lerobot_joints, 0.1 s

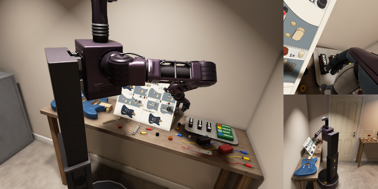R joints 92 27 -126 104 37 -57 105, 521 -66 148, -1 0 -100, 100 1 -1, 28, tips 13 19 104, 20 60 105, 5 60 105, -8 34 56, -18 33 50. Torso joints 835. Base. Camera -152 -654 657, 48 76 -44, 86 -51 7
{"j1.pos": 91.8, "j2.pos": 26.9, "j3.pos": -126.1, "j4.pos": 104.3, "j5.pos": 37.5, "j6.pos": -56.9, "j7.pos": 104.6, "grip.pos": 35, "thumb_x.pos": 12.8, "thumb_y.pos": 19.2, "thumb_z.pos": 103.9, "index_x.pos": 19.9, "index_y.pos": 59.8, "index_z.pos": 104.9, "middle_x.pos": 5.2, "middle_y.pos": 59.8, "middle_z.pos": 105.0, "ring_x.pos": -8.2, "ring_y.pos": 33.6, "ring_z.pos": 55.5, "little_x.pos": -18.0, "little_y.pos": 33.1, "little_z.pos": 50.2, "t1.pos": 834.8, "forward.pos": 0.0, "left.pos": 0.0, "turn_left.pos": 0.0}

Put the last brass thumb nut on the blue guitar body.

{"j1.pos": 85.9, "j2.pos": 26.7, "j3.pos": -123.8, "j4.pos": 100.1, "j5.pos": 33.4, "j6.pos": -56.4, "j7.pos": 103.8, "grip.pos": 35, "thumb_x.pos": 12.9, "thumb_y.pos": 19.1, "thumb_z.pos": 103.9, "index_x.pos": 19.9, "index_y.pos": 59.9, "index_z.pos": 104.9, "middle_x.pos": 5.2, "middle_y.pos": 59.9, "middle_z.pos": 104.9, "ring_x.pos": -8.2, "ring_y.pos": 33.6, "ring_z.pos": 55.6, "little_x.pos": -17.4, "little_y.pos": 33.2, "little_z.pos": 49.5, "t1.pos": 836.4, "forward.pos": 0.0, "left.pos": 0.0, "turn_left.pos": 0.0}
